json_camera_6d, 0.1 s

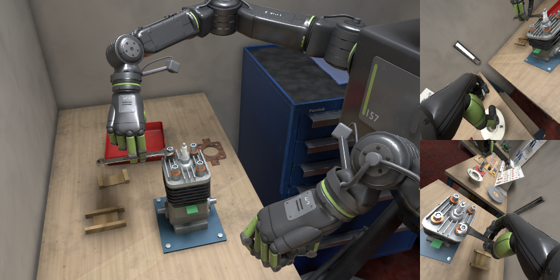R -159 32 836, -3 83 56, 13 56 -82, 9, tips 15 35 124, 24 58 125, 7 60 125, -10 43 56, -22 42 51. L 104 176 571, 0 82 57, 100 0 -1, 18, tips 17 -23 106, 17 -70 108, 6 -44 74, -10 -40 66, -21 -39 60. Base. Camera 706, 0 -82 -57
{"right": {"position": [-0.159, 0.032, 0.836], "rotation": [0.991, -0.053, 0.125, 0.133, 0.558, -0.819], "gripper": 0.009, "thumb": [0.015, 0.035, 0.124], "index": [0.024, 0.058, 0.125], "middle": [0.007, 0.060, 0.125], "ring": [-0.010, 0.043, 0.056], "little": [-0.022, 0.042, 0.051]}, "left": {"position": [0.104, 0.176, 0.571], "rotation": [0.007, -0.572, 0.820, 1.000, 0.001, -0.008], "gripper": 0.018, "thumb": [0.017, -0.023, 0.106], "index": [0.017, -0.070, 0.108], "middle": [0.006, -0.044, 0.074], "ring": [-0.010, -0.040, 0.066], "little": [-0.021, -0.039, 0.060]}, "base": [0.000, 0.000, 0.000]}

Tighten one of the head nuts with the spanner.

{"right": {"position": [-0.160, 0.029, 0.841], "rotation": [0.997, -0.019, 0.075, 0.073, 0.562, -0.824], "gripper": 0.000, "thumb": [0.017, 0.044, 0.122], "index": [0.022, 0.053, 0.124], "middle": [0.006, 0.054, 0.123], "ring": [-0.011, 0.042, 0.056], "little": [-0.021, 0.041, 0.051]}, "left": {"position": [0.104, 0.176, 0.571], "rotation": [0.007, -0.572, 0.820, 1.000, 0.001, -0.008], "gripper": 0.018, "thumb": [0.017, -0.023, 0.106], "index": [0.017, -0.070, 0.108], "middle": [0.007, -0.044, 0.074], "ring": [-0.010, -0.040, 0.066], "little": [-0.021, -0.039, 0.060]}, "base": [0.000, 0.000, 0.000]}
